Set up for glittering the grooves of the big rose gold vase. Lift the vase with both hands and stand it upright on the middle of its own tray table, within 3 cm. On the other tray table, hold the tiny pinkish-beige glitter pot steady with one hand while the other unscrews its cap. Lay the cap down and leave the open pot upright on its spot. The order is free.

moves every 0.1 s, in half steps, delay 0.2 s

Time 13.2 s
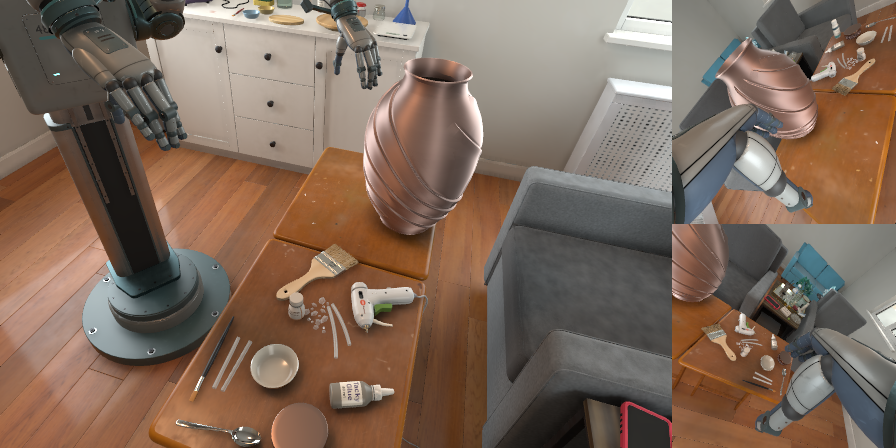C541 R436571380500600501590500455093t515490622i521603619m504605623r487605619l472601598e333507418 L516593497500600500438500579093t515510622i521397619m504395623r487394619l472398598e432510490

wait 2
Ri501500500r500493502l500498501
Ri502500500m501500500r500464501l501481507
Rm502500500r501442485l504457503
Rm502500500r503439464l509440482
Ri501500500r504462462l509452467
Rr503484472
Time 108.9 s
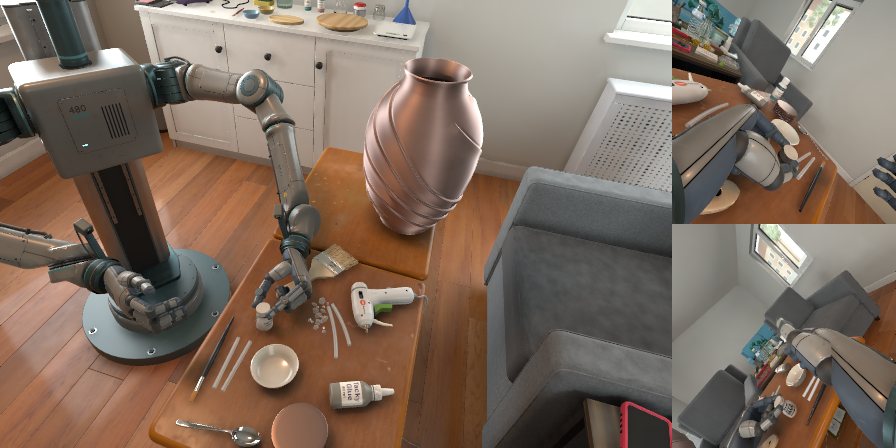C541 R442633360597500524524500403000t564596579i524589609m505593616r487587611l467576596e311607380 L476653363435526428426500567006t516473622i516437622m507467571r492471565l483469557e460601483

Li499492500m500499510r500499505l500500508
Li500494500m500499507r500499505l500500506
Lt499501500i500496500m500500507l500499509
Lm500499506r499499503
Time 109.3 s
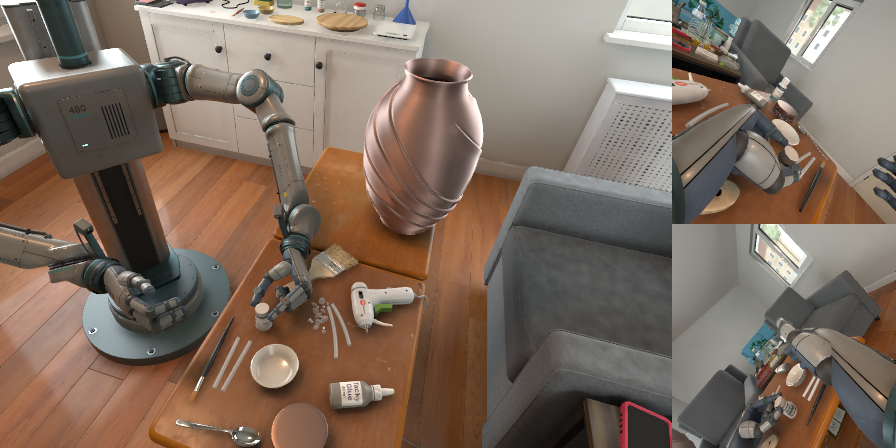C541 R442633360597500524524500403000t564596579i524589609m505593616r487587611l467576596e310607380 L476653363435526428426500567014t516478622i515430623m507467574r492471568l483469559e460601483

Lr499499503l500499506
Lr499499503
Lm499499503r500499503
Lm499499503r500499503l500499502
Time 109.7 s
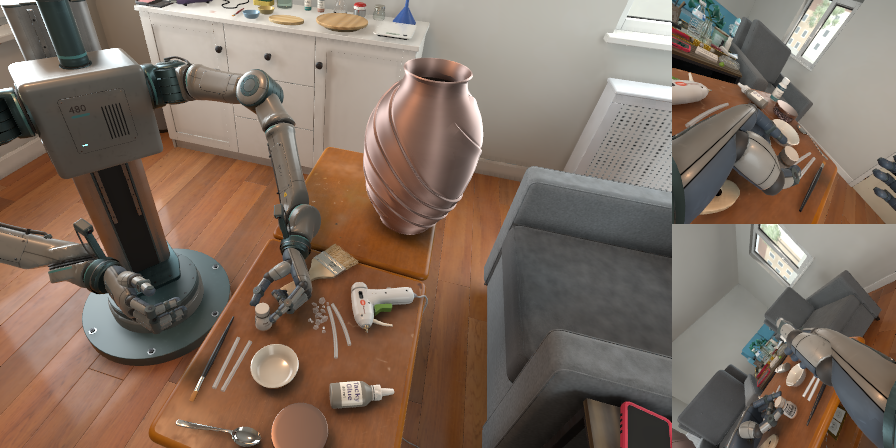C541 R442633360597500524524500403000t564596579i524589609m505593616r487587611l467576596e310607380 L476653363435526428426500567018t515480622i515427623m507466583r492470574l482469567e460601483

Ll500499502
Lm500498502
hold
R500500502496500501500
R503502504489500504500
R505504503481500508500e502500500
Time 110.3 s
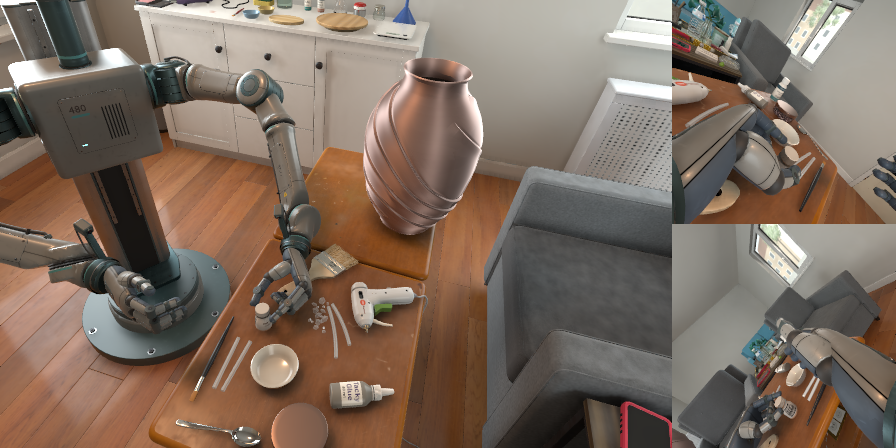C541 R442633360597500524524500403000t564596579i524589609m505593616r487587611l467576596e310607380 L476653363435526428426500567019t515480622i515426623m506464587r491468578l481468570e460601483

R505506505476500511500
R504508507468500515500
R506510509461500516500e506492501
R508512507453500520500e506494501
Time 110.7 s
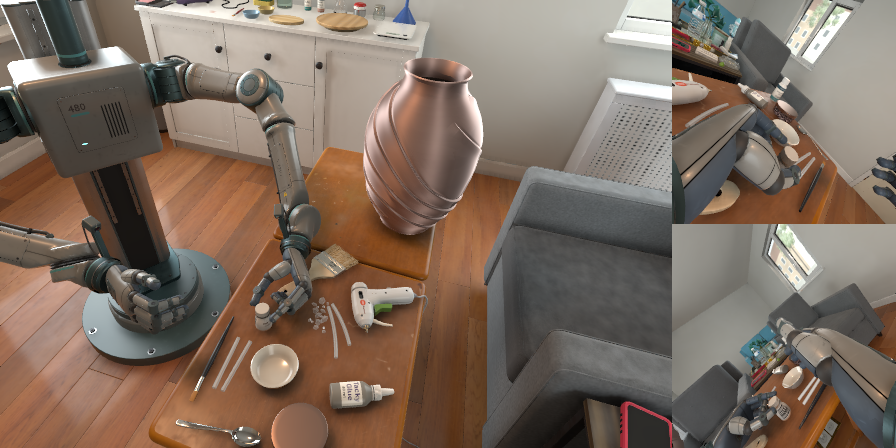C541 R443635361597511523525486404000t564596579i524589609m505593616r487587611l467576596e311606380 L476653363435526428426500567019t515480622i515426623m506463587r491468578l481468570e460601483

R505514505448498523500e506488501
R505514503442498526500e511480502
R505516503436500528500e511484502
R504516501432500528500e511486502
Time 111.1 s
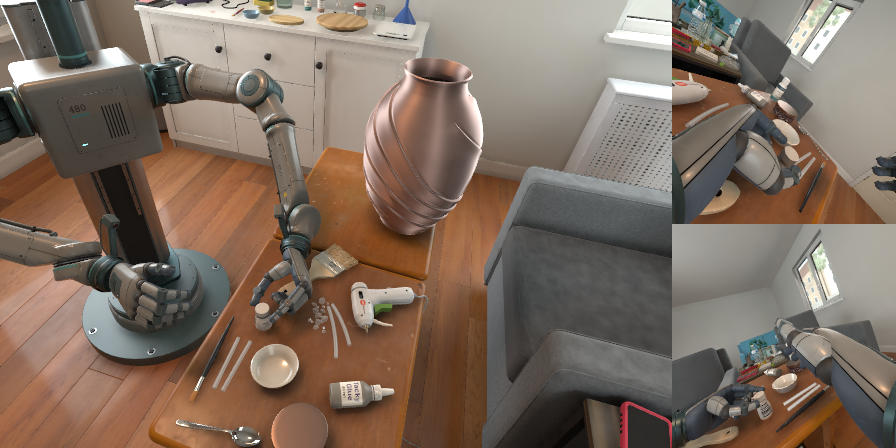C541 R444638362593533516530457415000t564596579i524589609m505593616r487587611l467576596e313604380 L476653363435526428426500567019t515480622i515426623m506463587r491468578l481468570e460601483

R501514496429500531500e513478503
R498516492427500532500e511476504
R498514490423500533500e511480504
R497510484421500535500e515478505
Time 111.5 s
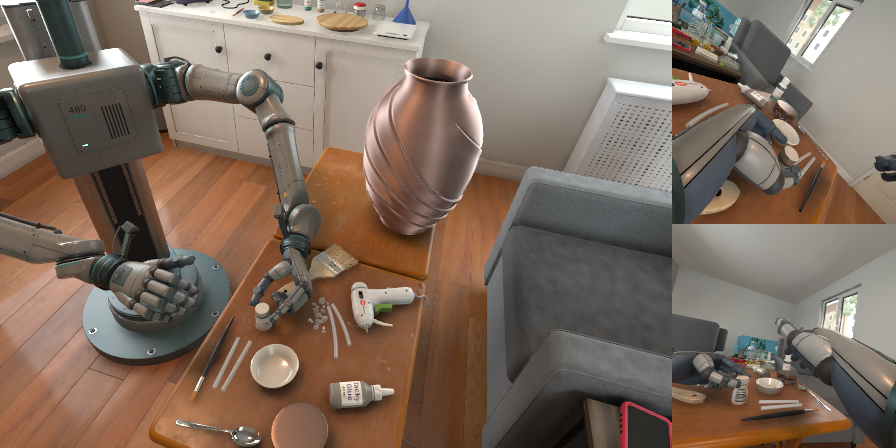C541 R444642361584554496541430441000t564596579i524589609m505593616r487587611l467577596e316600381 L476653363435526428426500567019t515480622i515426623m506463587r491468578l481468570e460601483

R496508482421500535500e513476505
R494502479423500534500e511478506
R491500477423500534500e509478506
R491498477425500532500e509478506
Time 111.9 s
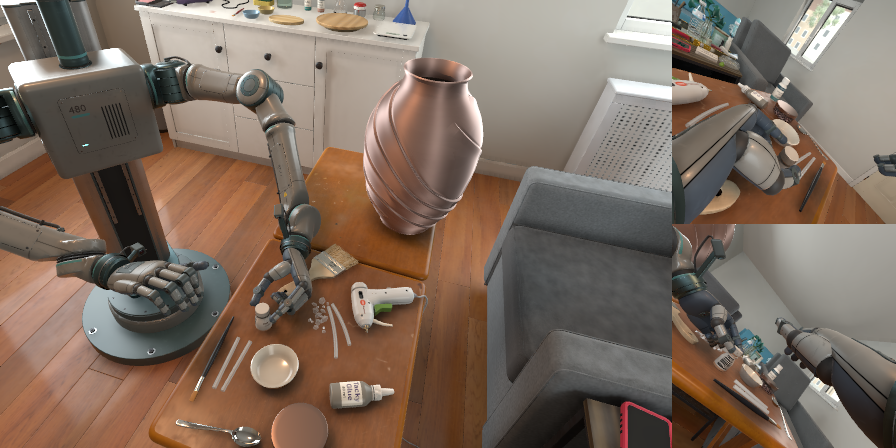C541 R443645356568560457563423492000t564596579i524589609m505593616r487587611l467577596e319595382 L476653363435526428426500567019t515480622i515426623m506463587r491468578l481468570e460601483

R491492477427502532500e509478506
R491490477431502531500e509482506
R489488478436502528500e508482507
R490488480442502524500e508482507
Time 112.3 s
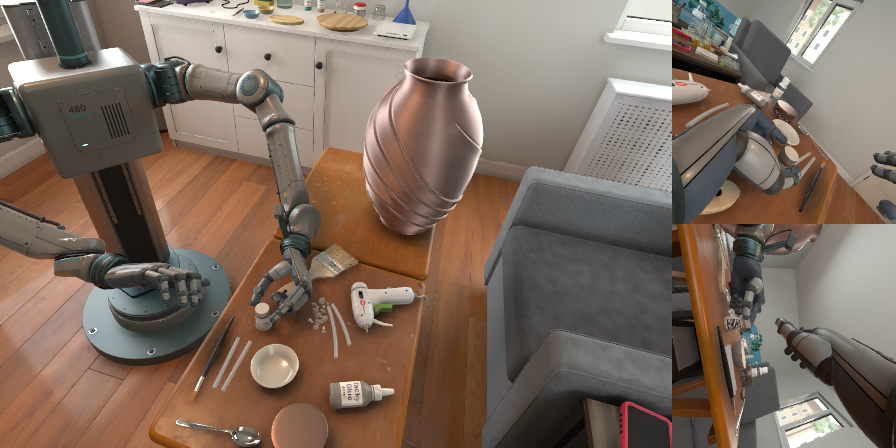C541 R440643350555541427579447529000t564596579i524589609m505593616r487587611l467577596e321591383 L476653363435526428426500567019t515480622i515426623m506463587r491468578l481468570e460601483

R492486483448502523500e508482507
R493486485454502522500e506484507
R493488487461502518500e505488505
R496490491468500515500e503490504
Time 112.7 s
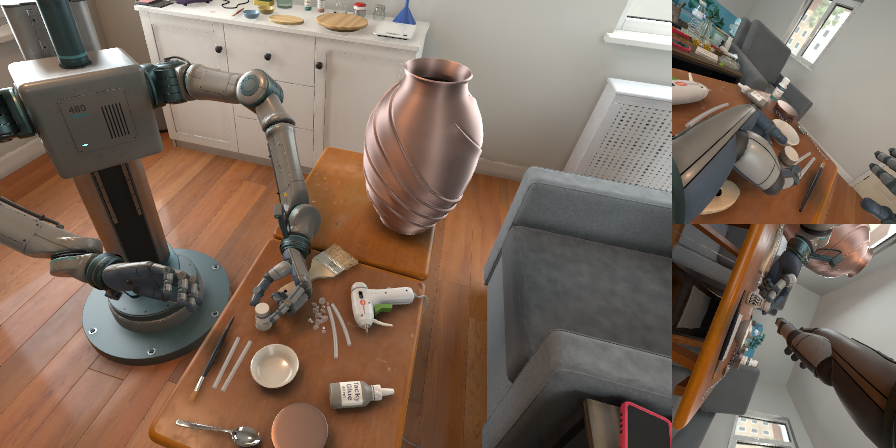C541 R438639345548516414587479545000t564596579i524589609m505593616r487587611l467577596e322587384 L476653363435526428426500567019t515480622i515426623m506463587r491468578l481468570e460601483

R496490493476500511500e503492504
R497494495483500508500e502498502
hold
R500498498498502500500
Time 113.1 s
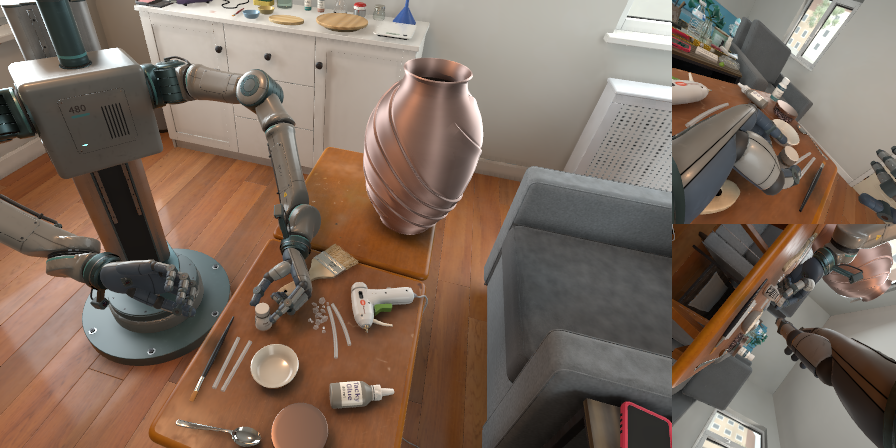C541 R437637343547502412588498547000t564596579i524589609m505593616r487587611l467577596e323585385 L476653363435526428426500567019t515480622i515426623m506463587r491468578l481468570e460601483

hold
R500500500500500500500
R500500500
hold
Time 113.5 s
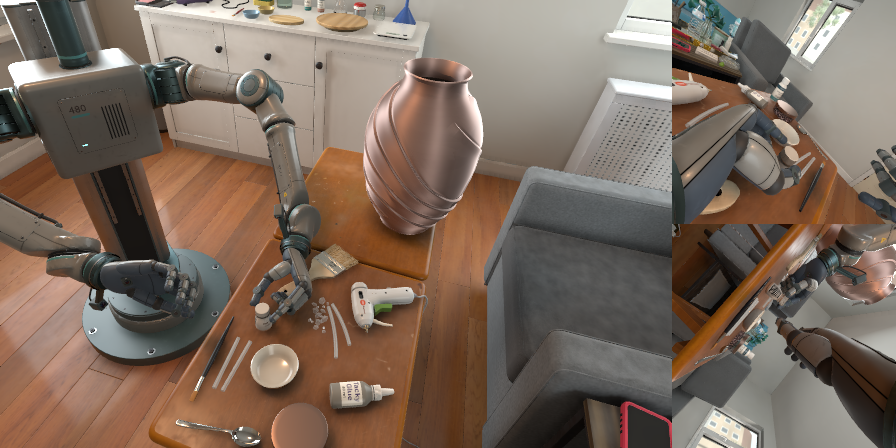C541 R437636342546500411589500546000t564596579i524589609m505593616r487587611l467577596e323584386 L476653363435526428426500567019t515480622i515426623m506463587r491468578l481468570e460601483

L500500500504500497500
L498498502509500492500
L494496501516500487500
L494494501521500481500
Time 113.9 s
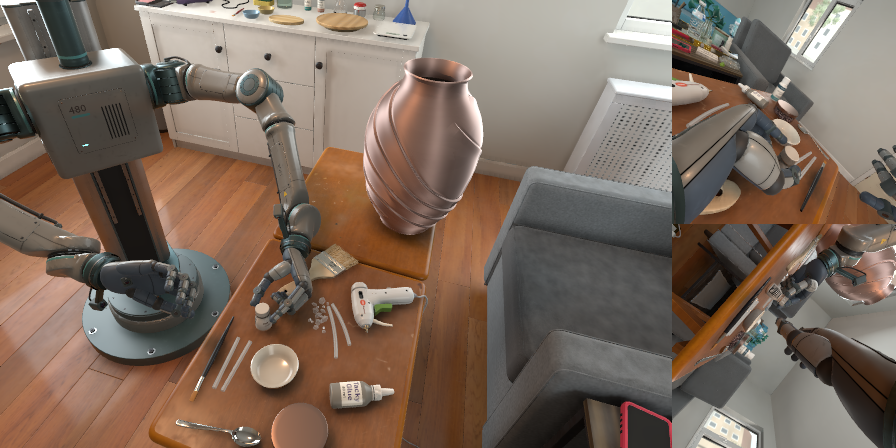C541 R437636342547500412588500547000t564596579i524589609m505593616r487587611l467577596e323584386 L476653363436527429426500567019t515480622i515426623m506463587r491468578l481468570e460601483

L496494501524500479500
L498494498524500479500e476452485
L498494498524500479500
L498496498523500481500
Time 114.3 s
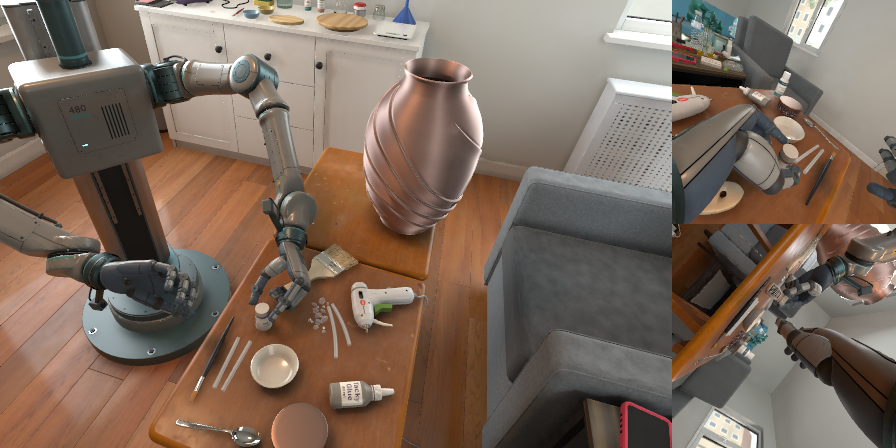C541 R437636342547500412588500547000t564596579i524589609m505593616r487587611l467577596e323584386 L475653363440545434426500567019t515480622i515426623m506463587r491468578l481468570e457592482

L498496498521500481500
L498496498517500484500
L500496500512500489500
L500498500507500494500
